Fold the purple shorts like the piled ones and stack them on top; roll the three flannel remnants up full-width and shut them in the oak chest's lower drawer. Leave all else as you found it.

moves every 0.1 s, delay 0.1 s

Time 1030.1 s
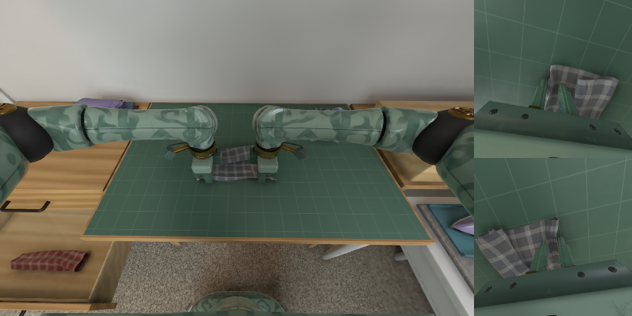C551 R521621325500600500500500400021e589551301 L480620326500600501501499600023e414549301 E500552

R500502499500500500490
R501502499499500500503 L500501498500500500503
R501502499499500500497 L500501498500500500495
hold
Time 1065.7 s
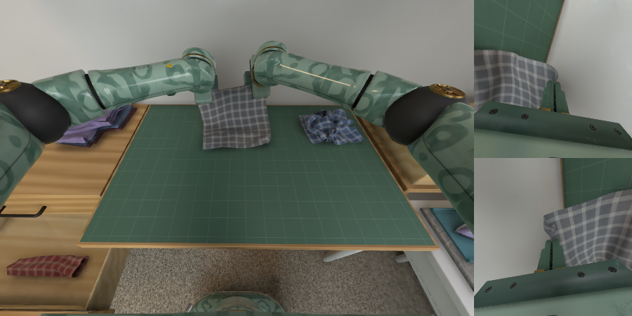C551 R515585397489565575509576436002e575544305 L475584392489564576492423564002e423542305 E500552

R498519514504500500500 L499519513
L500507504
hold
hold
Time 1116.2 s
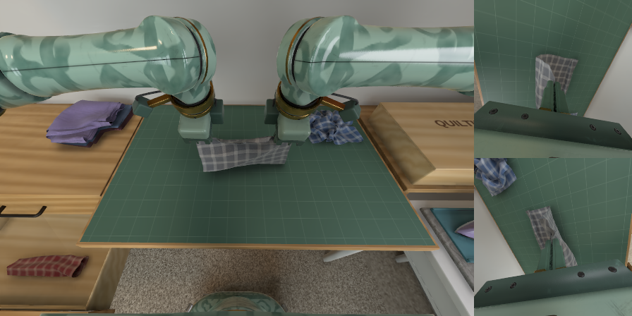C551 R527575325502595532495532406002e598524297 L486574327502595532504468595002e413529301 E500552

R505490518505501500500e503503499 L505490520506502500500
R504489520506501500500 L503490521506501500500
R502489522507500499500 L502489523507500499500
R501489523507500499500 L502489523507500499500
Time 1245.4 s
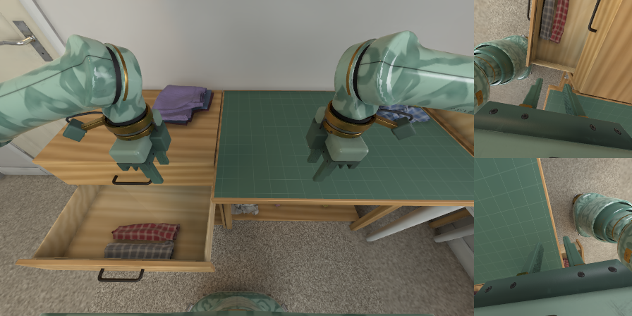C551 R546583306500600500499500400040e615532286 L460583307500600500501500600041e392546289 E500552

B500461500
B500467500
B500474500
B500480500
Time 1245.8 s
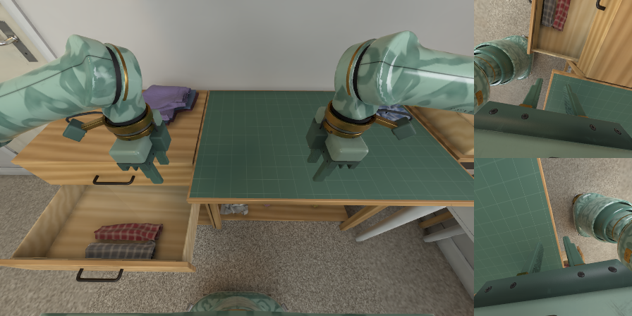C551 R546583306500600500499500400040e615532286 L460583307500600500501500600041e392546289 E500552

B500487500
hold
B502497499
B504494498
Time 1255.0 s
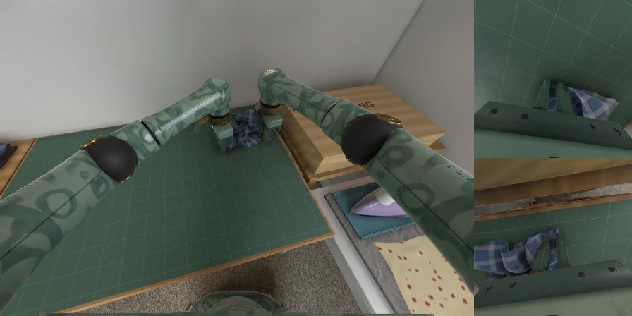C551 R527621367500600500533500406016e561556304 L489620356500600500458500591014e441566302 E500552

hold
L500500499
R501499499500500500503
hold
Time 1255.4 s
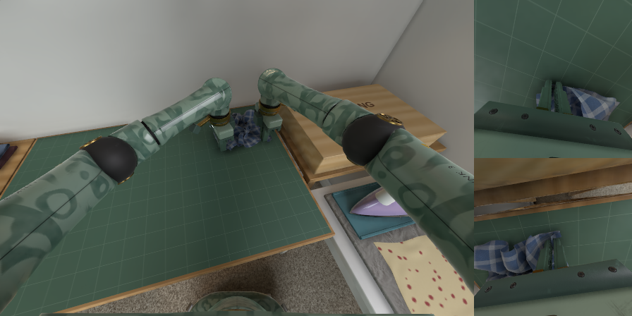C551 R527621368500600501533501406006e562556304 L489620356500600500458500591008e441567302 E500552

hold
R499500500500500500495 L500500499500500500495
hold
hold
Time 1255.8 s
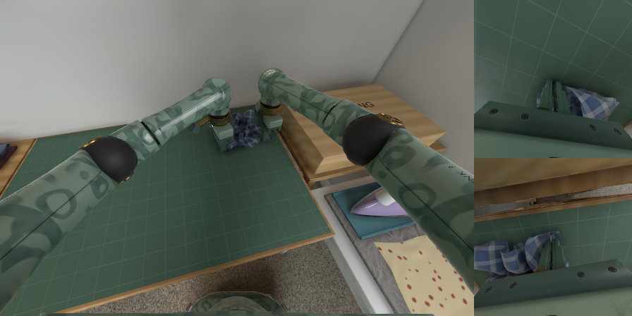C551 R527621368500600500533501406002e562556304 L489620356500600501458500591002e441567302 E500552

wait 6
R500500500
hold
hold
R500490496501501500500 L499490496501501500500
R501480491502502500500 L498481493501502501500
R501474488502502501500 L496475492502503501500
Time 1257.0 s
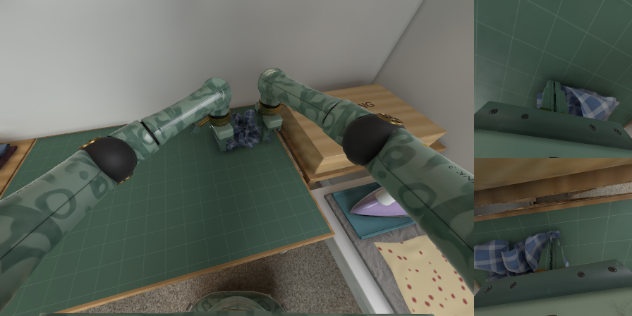C551 R527620367500600501533501406002e564556304 L489619355500600501459499591002e440566301 E500552

R501475487501503501500 L496476490502503501500
R500476484501503501500 L494476486502503501500
R498476479501503501500 L493476481501503501500
R498475475501504500500 L492476478501504501500
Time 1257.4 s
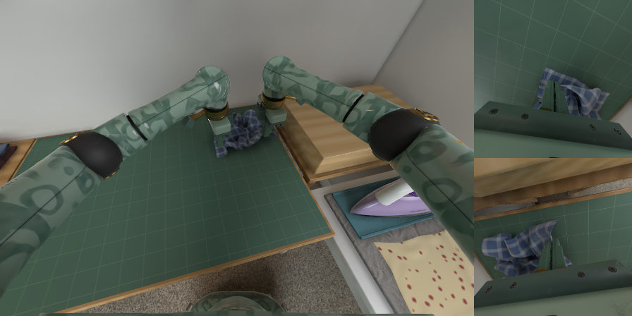C551 R527609362499600504529504404002e575553304 L487609351499600504462496593002e433563302 E500552

R498475475501504500500 L491476478501504501500
R498475475501504501500 L491476478501504501500
R498476475501504501500 L491476477501504501500
R498476476501504500500 L491476477501504501500
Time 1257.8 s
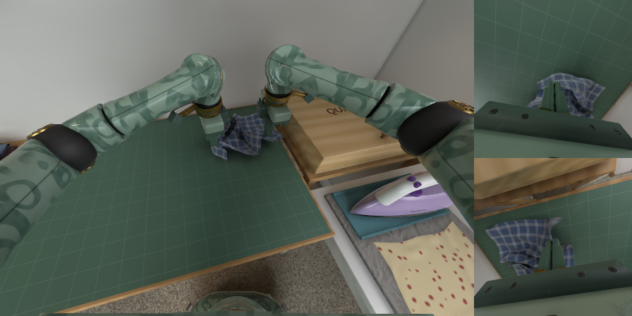C551 R527599352499600507524507403002e584548303 L484599343498600507468493594002e424559302 E500552

R498476476501504500500 L491476478501504501500e483485499
R498475476501504501500 L491476478501504501500
R498476476501504501500 L492476479501503500500
R497475476502503500500 L493475480501503500500
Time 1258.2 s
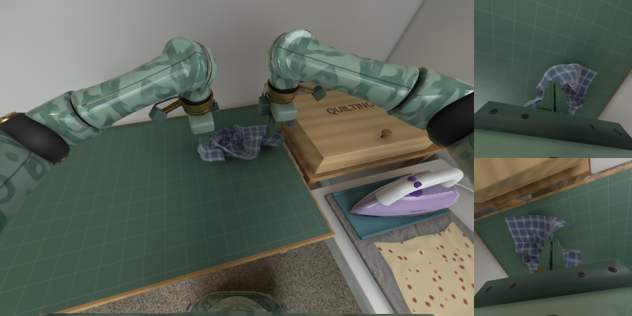C551 R526589342498600510518510402002e590541301 L480589334498599510473490596002e417552302 E500552

R497475477502502500500 L494475480501504501500
R498475478502502500500 L495476481502504501500
R498476479502502500500 L496476482502504501500
R498476479502502501500 L496476482502504501500
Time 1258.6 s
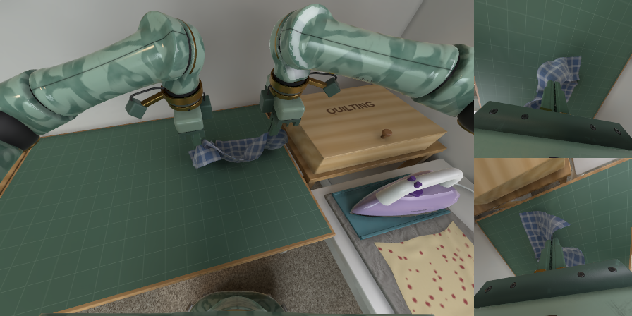C551 R525579333498599513515513402002e594533300 L477579326498599513478487597002e411543301 E500552

R497476478502502501500 L496475482502504500500
R498476478502502500500 L496476482502504500500e493482496
R498476479502502500500 L495476482502504501500e494481496
R497476479502502500500 L495476482502504501500
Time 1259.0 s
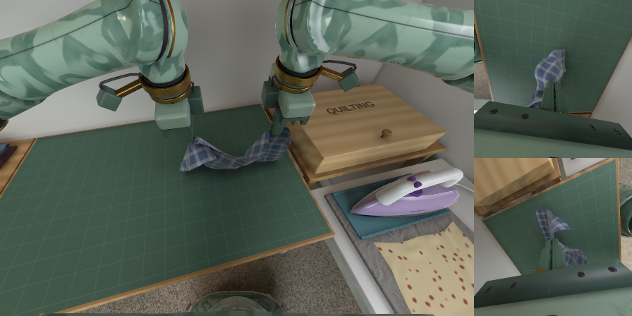C551 R524569324498599517512517402002e595524298 L476569319498599517484483597002e408534299 E500552

R498476478502502500500 L496476482502504501500
R498475478502502500500 L496476482502504500500
R498477480501502501500 L496477482501504500500
R498486487 L497485488
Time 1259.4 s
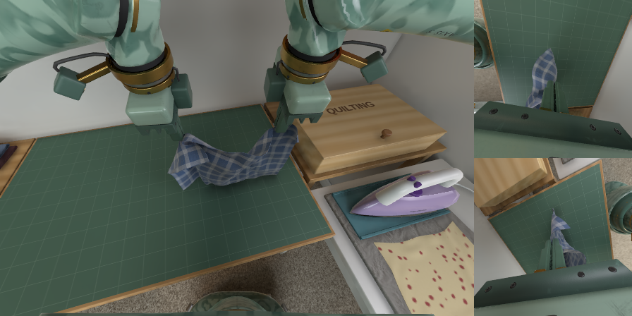C551 R523559315499598520509520402002e596514295 L474559311498598520490480597002e405525297 E500552

R499495495 L499495496500501501500
R500500500500500500500
hold
R500499499 L500499499
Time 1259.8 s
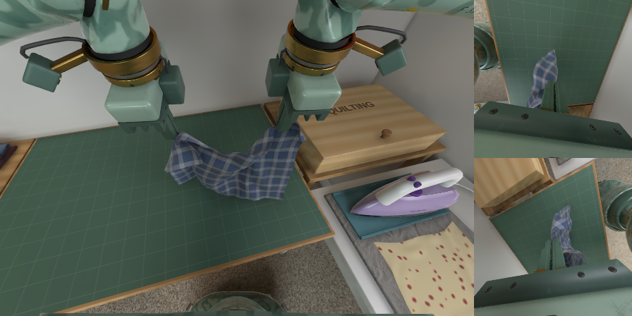C551 R523556312498598520508520402002e596511294 L473555308498598521493479598002e404521296 E500552

hold
hold
hold
hold
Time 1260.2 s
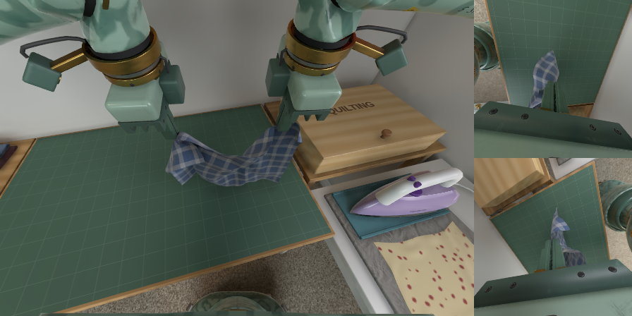C551 R523556312498598521508521402002e596511294 L473555308498598521493479598002e404521296 E500552

hold
hold
hold
hold
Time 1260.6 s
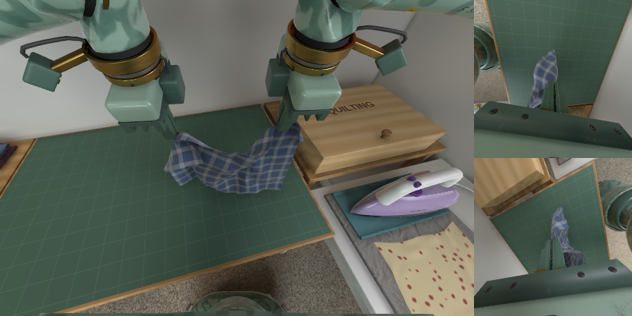C551 R523556312498598521508521402002e596511294 L473555308498598521493479598002e404521296 E500552

hold
hold
hold
hold
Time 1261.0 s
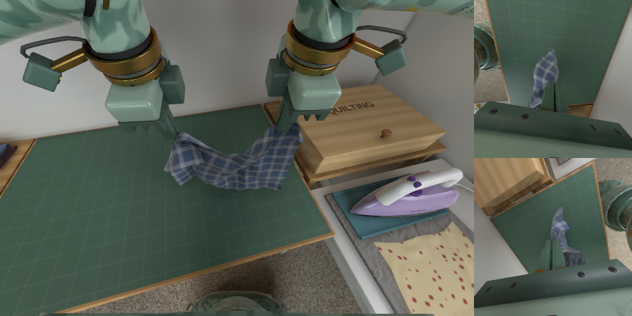C551 R523556312498598521508521402002e596511294 L473555308498598521493479598002e404521296 E500552

hold
hold
hold
hold
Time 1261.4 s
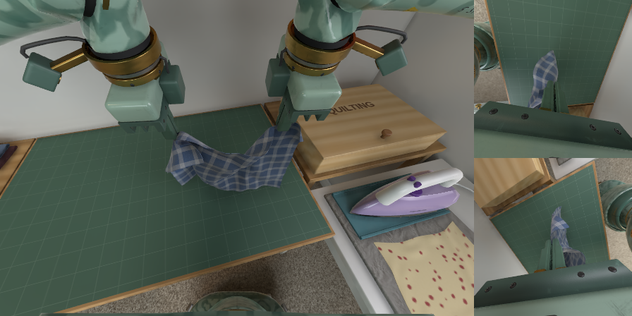C551 R523556312498598521508521402002e596511294 L473555308498598521493479598002e404521296 E500552

hold
hold
hold
hold
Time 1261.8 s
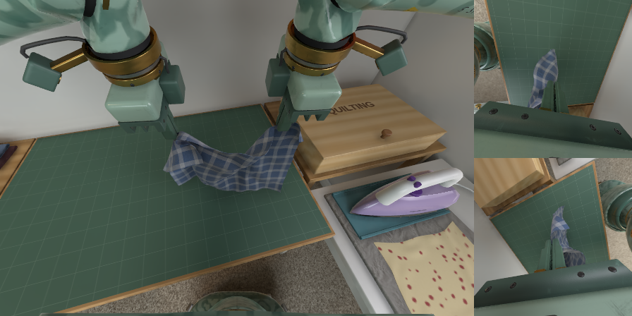C551 R523556312498598521508521402002e596511294 L473555308498598521493479598002e404521296 E500552

hold
hold
hold
hold
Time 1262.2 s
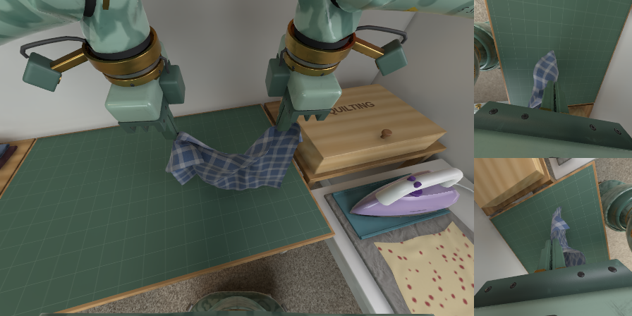C551 R523556312498598521508521402002e596511294 L473555308498598521493479598002e404521296 E500552

hold
hold
hold
hold
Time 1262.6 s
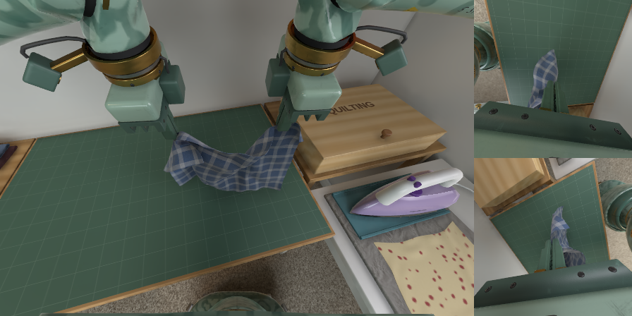C551 R523556312498598521508521402002e596511294 L473555308498598521493479598002e404521296 E500552

hold
hold
hold
hold
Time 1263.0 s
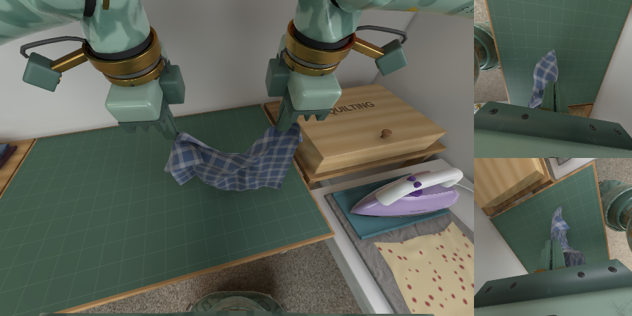C551 R523556312498598521508521402002e596511294 L473555308498598521493479598002e404521296 E500552

hold
hold
R500499501506502500500 L498499504506501500500
R500499503512503500500 L497499508512503500500e493499496
R501499503515503500500 L496499509515504500500e492502496
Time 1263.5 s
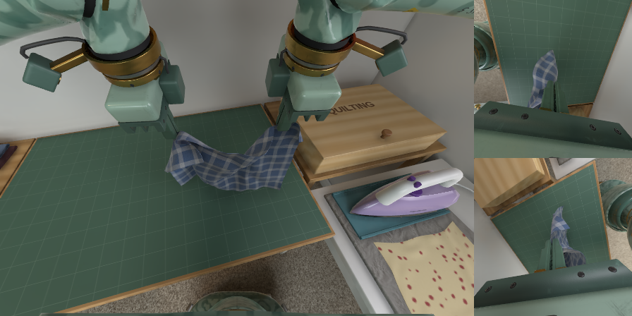C551 R523556313499597523507523403002e596510294 L473555309498597524493476597002e404521296 E500552

R501499503515503500500 L495499509515504500500
R501499504514504501500 L495499510514503500500
R500499504514504501500 L496499510514504501500
R501499503514504500500 L496499510515504501500
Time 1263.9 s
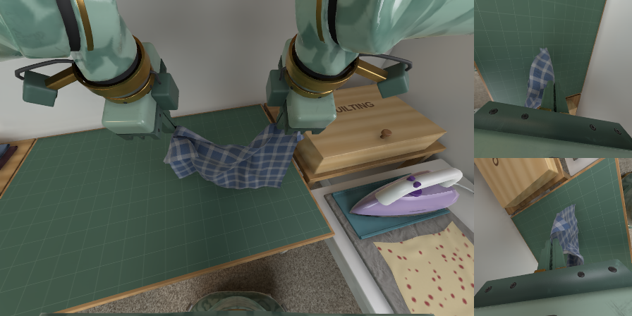C551 R523556314500590543502543410002e596509293 L471555313500590543498457590002e401523294 E500552

R501499504514503500500 L496499510514504500500
R498499509512504500500 L495499516512504500500
R497499514509505499500 L494500523509505499500e494532498
R496499516508506499500 L493500527508505499500
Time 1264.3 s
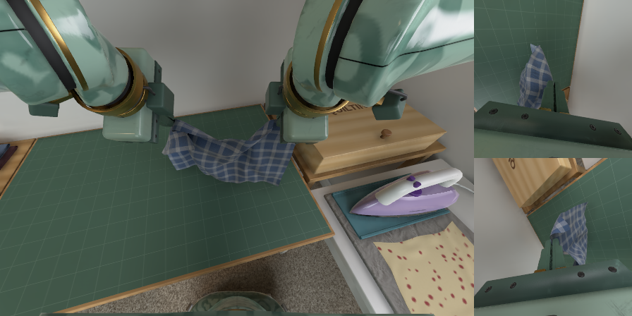C551 R523555317502580560497560420002e594506293 L469555319503580560503440580002e398529294 E500552

R495499516508505499500 L493500528508505499500
R495499516508505499500 L494499527509506499500
R496499516508505499500 L494499526509506499500
R496500516508505499500 L493499526508505499500
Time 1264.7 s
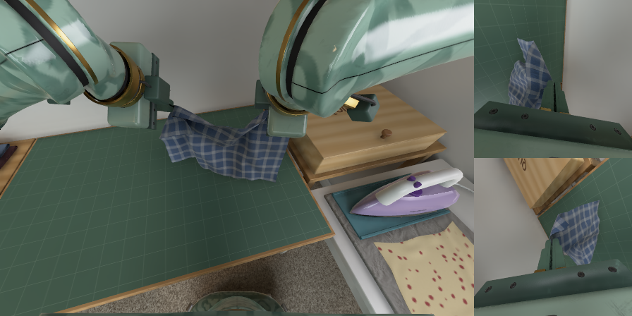C551 R521555324508573568492568427002e588505295 L466555330509573568508432572002e396544292 E500552

R496499516508505499500 L493499527508505499500e501534492
R496499515508505499500 L494499527509505499500
R496500515507505499500e486502505 L494499526508505499500
R495500515505505500500e486504505 L495499525506505499500
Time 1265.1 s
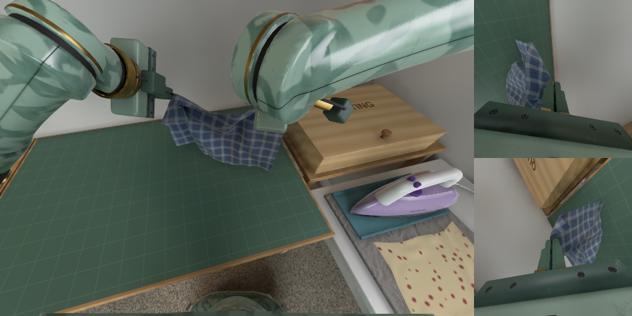C551 R520555331515565575488576436002e582504296 L463555342515565575512424564002e395558289 E500552

R496500515503505500500e490505505 L496499524504505499500
R496499515502504500500e489502503 L497499524503505500500
R496499514502504500500e491502503 L497499524502504500500
R496500514502504500500e489505504 L497499524502504499500
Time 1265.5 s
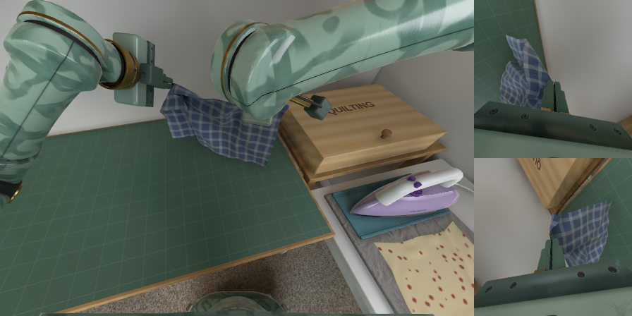C551 R518555337520561577485579441002e578506298 L461555352521561577516420559002e396564287 E500552

R496500515502505499500 L496499524502504499500
R496500515501504499500 L496500523502504500500
R495499515502504500500 L497500523502504500500
R496500514502504500500 L497500523502505500500
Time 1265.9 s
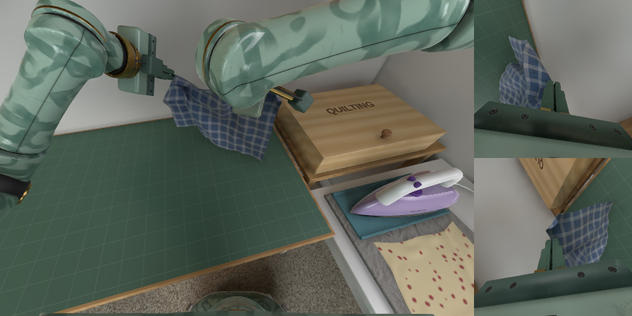C551 R516556344526559576482581444002e573507300 L459555363525559577518419556002e398565287 E500552

R496502512501504500500 L496500521502504500500
R494508500498502501500 L494507506499502500500
R493515487495501502500 L494515489495501502500
R493519480493500503500 L493519480493500503500
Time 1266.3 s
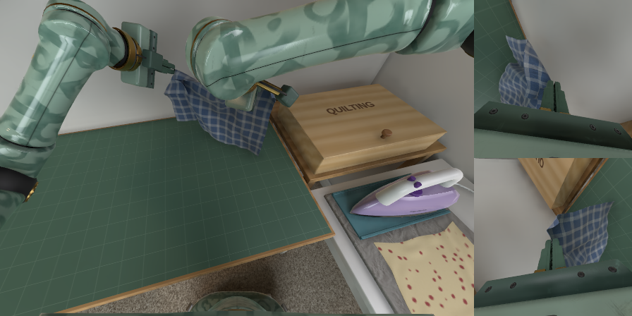C551 R514557348530559575479581445002e569509301 L458557370530559575521419555002e399566288 E500552

R492520479492500503500 L493520479492500503500
R493521481492500503500 L493521480492500503500
R493520482492500503500 L493520481493500503500e492504491
R493520481493500503500 L493520481493500503500
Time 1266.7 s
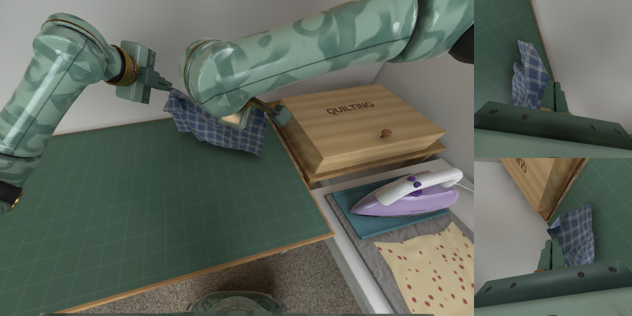C551 R511566340527568568476574437002e566510302 L455565362527567569525426563002e394567284 E500552

R493519481493500503500 L493520481493500503500
R493519482493500503500 L493519482493500502500
R493519482493500503500 L493520482493500502500
R493520481493500503500e497513504 L493520482493500503500
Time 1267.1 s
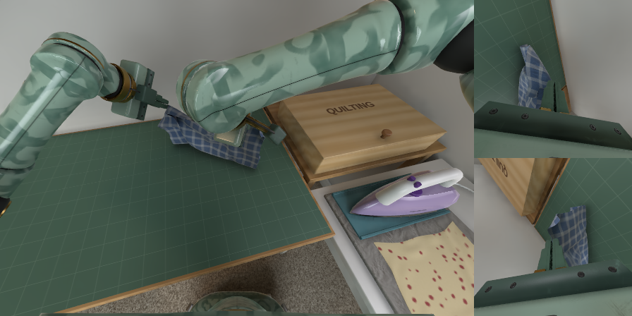C551 R508574333524575561472566430002e565513303 L452574354524575562527433569002e390568280 E500552

R493520481493500503500 L493519481493500503500
R493520481493500503500 L493520480493500503500
R493520481493500502500 L493521480493500503500
R493521480493500502500 L493521480493500503500
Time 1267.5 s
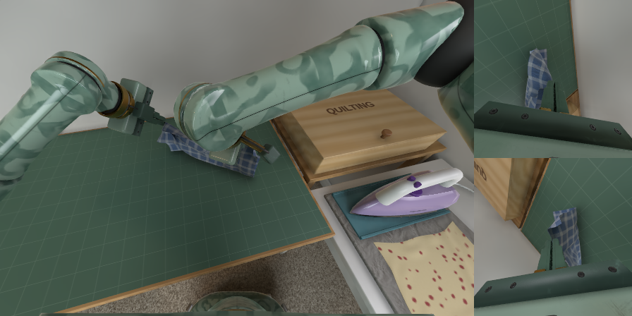C551 R505583325521582553470557424002e563518304 L449582347521581554530442576002e387568275 E500552

R492522480493500503500 L493521480493500502500
R492522480493500503500 L492521480493500502500
R492521481494500503500 L492522480492500503500
R493521481494500503500 L493521481493501503500
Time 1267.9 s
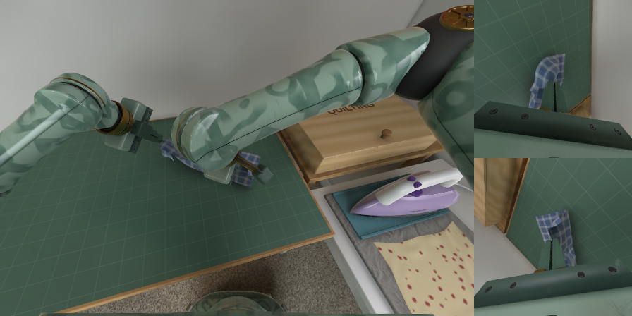C551 R502592317518587545468548419002e560523305 L446591339518587546531450581002e383568270 E500552

R493521480493500503500e496520502 L492521481493500503500
R493520480493500502500 L493520480493500502500
R493519480494500502500 L493519480494500502500
R493519481494500503500 L492519480494500503500e495504489
